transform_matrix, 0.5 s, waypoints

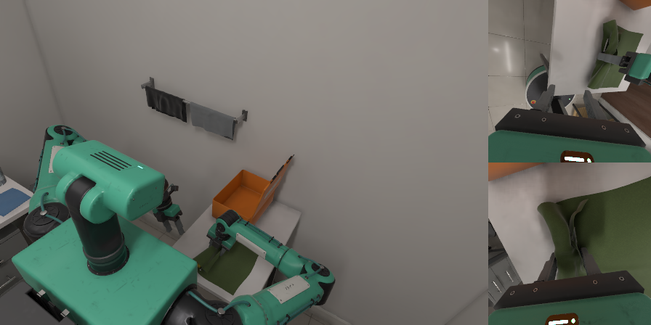R 496 1 22, 0 20 -98, 1 -98 -20, 46. L 422 157 114, 0 -38 -93, 1 -93 38, 58. Base. Camera -138 -368 1063, 72 33 -61, 49 -87 10
right matrix: 1.000 0.010 0.002 0.496 0.009 -0.980 0.201 0.001 0.004 -0.201 -0.980 0.022; gripper: 0.046
left matrix: 1.000 0.010 -0.004 0.422 0.008 -0.926 -0.378 0.157 -0.008 0.378 -0.926 0.114; gripper: 0.058
base: 0.000 0.000 0.000

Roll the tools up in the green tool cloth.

right matrix: 1.000 0.011 0.001 0.496 0.010 -0.913 0.408 -0.004 0.005 -0.408 -0.913 0.029; gripper: 0.043
left matrix: 1.000 0.010 -0.004 0.422 0.008 -0.926 -0.378 0.157 -0.007 0.378 -0.926 0.114
